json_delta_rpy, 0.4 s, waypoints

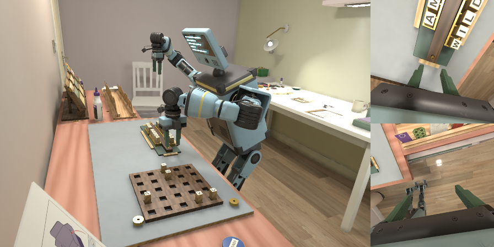R 365 -350 1257, 0 0 -100, 0 -100 0, 110. L 494 333 1053, 0 4 -100, -99 -12 0, 42. Base. Camera 837 1257 1509, -37 -86 -35, -92 38 4

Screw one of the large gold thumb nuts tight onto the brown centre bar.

{"right": {"position": {"x": 0.0, "y": 0.1, "z": 0.0}}, "left": {"position": {"x": -21.0, "y": 108.0, "z": 2.5}, "rotation": {"roll": -0.7, "pitch": -0.4, "yaw": 25.8}}, "base": {"forward": 0.0, "left": 0.1, "turn_left": 0.0}}
